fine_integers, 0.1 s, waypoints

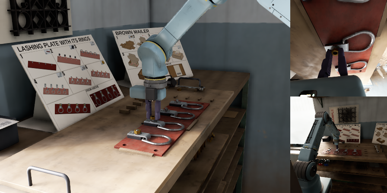R 626 -45 871, 0 0 -100, -100 -2 0, 16. Base. Camera 256 816 1187, 41 -87 -26, -91 -42 -2
62563,-4537,87064,22376,-22025,-48,1590,0,0,0

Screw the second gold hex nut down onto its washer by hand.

62547,-4155,87070,19117,-24859,49,6,-21,0,1
